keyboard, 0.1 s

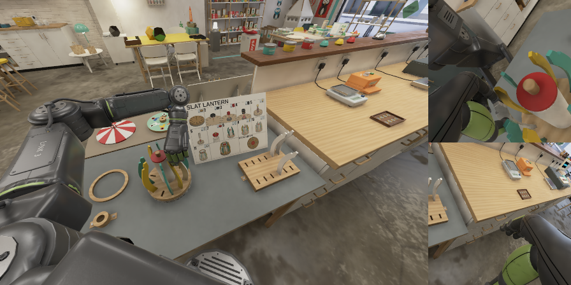R 422 211 133, 1 100 1, 53 -1 85, 96, tips 15 -12 123, 21 106 124, 4 106 125, -13 107 122, -28 104 102. L -137 423 321, 2 100 -5, 8 5 100, 6, tips 15 -32 124, 16 -62 126, 7 -43 69, -10 -41 63, -22 -39 57. Base. Head 17 46. Camera 1408, 0 72 70, 100 0 0

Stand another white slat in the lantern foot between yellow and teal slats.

L> r5 x1 little 0 0 1
